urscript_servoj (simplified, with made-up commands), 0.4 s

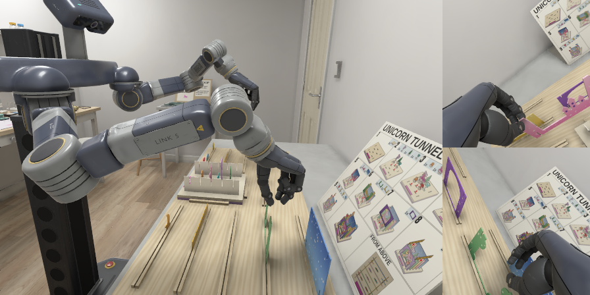R joints 44 83 -61 55 87 -73 -28, 656 -294 933, 4 6 -100, 82 57 6, 13, tips 15 33 124, 24 61 125, 6 61 125, -10 40 66, -22 39 59. L joints 38 104 -67 88 72 -87 48, 573 152 1049, 6 0 -100, -100 1 -6, 0, tips 15 -40 124, 23 -53 125, 6 -53 125, -10 -42 56, -22 -42 51. Torso joints 454. Base. Camera 605 -808 1197, -13 95 -29, 99 14 1
right: servoj([0.7652, 1.4516, -1.0711, 0.9617, 1.5267, -1.2798, -0.4968])
right: rq_move(221)
right: set_thumb([0.015, 0.033, 0.124])
right: set_index([0.024, 0.061, 0.125])
right: set_middle([0.006, 0.061, 0.125])
right: set_ring([-0.010, 0.040, 0.066])
right: set_little([-0.022, 0.039, 0.059])
left: servoj([0.6706, 1.8085, -1.1681, 1.5292, 1.2510, -1.5173, 0.8443])
left: rq_move(255)
left: set_thumb([0.015, -0.040, 0.124])
left: set_index([0.023, -0.053, 0.125])
left: set_middle([0.006, -0.053, 0.125])
left: set_ring([-0.010, -0.042, 0.056])
left: set_little([-0.022, -0.042, 0.051])
set_torso([0.454])
set_base([0.000, 0.000, 0.0000])

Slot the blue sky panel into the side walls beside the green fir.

right: servoj([0.7420, 1.5184, -1.1222, 0.7893, 1.4473, -1.1760, -0.3499])
right: set_thumb([0.014, 0.033, 0.124])
right: set_ring([-0.010, 0.040, 0.065])
right: set_little([-0.021, 0.039, 0.060])
left: servoj([0.5703, 1.8590, -1.1872, 1.6268, 1.2579, -1.5891, 1.0381])
left: set_thumb([0.016, -0.051, 0.120])
left: set_index([0.022, -0.048, 0.123])
left: set_middle([0.006, -0.047, 0.122])
left: set_little([-0.021, -0.041, 0.051])
